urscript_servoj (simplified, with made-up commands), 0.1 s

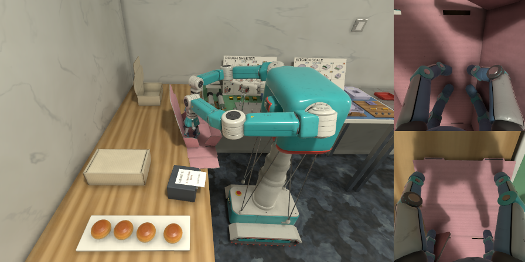R joints 68 45 -59 85 76 -91 -92, 529 -216 23, 3 0 -100, -80 59 -2, 126, tips 0 -73 123, 72 0 123, 0 73 123, -72 0 123. L joints 84 13 -71 56 80 -86 -68, 536 7 15, 1 0 -100, 59 81 1, 34, tips 0 25 123, 24 0 122, 0 -23 122, -24 0 123. Torso joints 369. Base. Camera 500 903 692, 1 -81 -59, -100 -3 3
right: servoj([1.1937, 0.7811, -1.0304, 1.4919, 1.3228, -1.5964, -1.6125])
right: rq_move(0)
right: set_thumb([0.000, -0.073, 0.123])
right: set_index([0.072, 0.000, 0.123])
right: set_middle([0.000, 0.073, 0.123])
right: set_ring([-0.072, 0.000, 0.123])
left: servoj([1.4696, 0.2272, -1.2313, 0.9739, 1.3937, -1.5085, -1.1884])
left: rq_move(186)
left: set_thumb([0.000, 0.025, 0.123])
left: set_index([0.024, 0.000, 0.122])
left: set_middle([0.000, -0.023, 0.122])
left: set_ring([-0.024, 0.000, 0.123])
set_torso([0.369])
set_base([0.000, 0.000, 0.0000])

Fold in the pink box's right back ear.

right: servoj([1.2139, 0.7263, -1.0394, 1.4815, 1.3136, -1.6082, -1.5709])
right: set_thumb([0.000, -0.073, 0.124])
right: set_index([0.073, 0.000, 0.123])
left: servoj([1.4503, 0.2168, -1.2393, 0.9639, 1.3950, -1.4954, -1.1940])
left: rq_move(176)
left: set_thumb([0.000, 0.024, 0.123])
left: set_index([0.027, 0.000, 0.124])
left: set_middle([0.000, -0.029, 0.124])
left: set_ring([-0.025, 0.000, 0.123])
set_base([0.000, 0.000, 0.0003])
